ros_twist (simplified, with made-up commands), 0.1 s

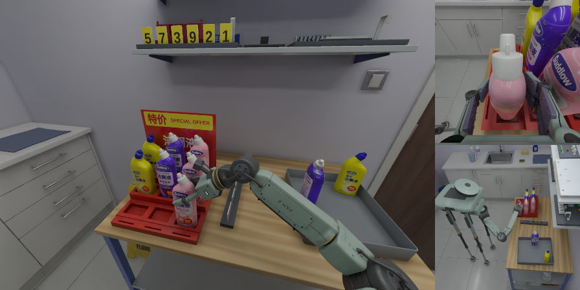R 589 301 150, -12 81 -58, 99 15 0, 64. Base. Camera 241 34 557, 83 33 -46, 37 -93 0

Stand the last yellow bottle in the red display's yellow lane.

twist: {linear: {x: 0.012, y: -0.066, z: 0.096}, angular: {x: 0.00, y: 0.00, z: -0.04}}
gripper: {position: 0.064}
cmd_vel: {linear: {x: 0.000, y: 0.000}, angular: {z: 0.00}}
